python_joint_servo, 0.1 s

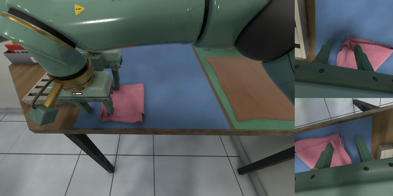R joints 137 -10 -93 86 -110 104 -117, 504 131 24, 12 -1 -99, 1 100 -1, 52. L joints 131 30 -93 93 -112 118 24, 598 128 25, -12 -1 -99, 1 -100 0, 52. Torso joints 37. Base. Head 0 49. Camera 308 0 295, 66 0 -75, 0 -100 0
right.servo_j([2.395, -0.181, -1.624, 1.493, -1.928, 1.820, -2.044])
right.gripper.move(0.052)
left.servo_j([2.285, 0.521, -1.618, 1.621, -1.962, 2.062, 0.422])
left.gripper.move(0.052)
torso.move(0.037)
base.move(0.000, 0.000, 0.000)
head.move(0.000, 0.848)

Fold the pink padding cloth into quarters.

right.servo_j([2.395, -0.214, -1.626, 1.452, -1.926, 1.819, -2.051])
left.servo_j([2.289, 0.549, -1.623, 1.635, -1.962, 2.063, 0.407])
head.move(0.000, 0.847)
